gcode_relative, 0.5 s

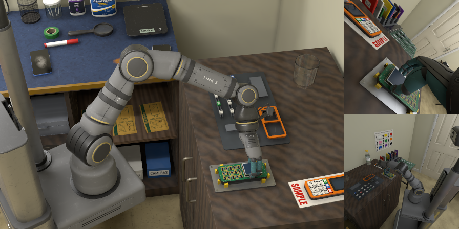R 442 -254 38, 0 0 -100, -41 -91 0, 38, tips 13 13 105, 18 64 105, 3 64 105. Base. Camera -300 -1044 1305, 37 61 -70, 85 -53 -1

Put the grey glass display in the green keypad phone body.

G91 G1 X-0.3 Y-0.4 Z-0.9 A0.0 B0.0 C0.0 S43.0
M100 (thumb) 0.0 -10.6 1.0
M100 (index) -0.2 7.0 1.0
M100 (middle) 0.0 5.5 0.9
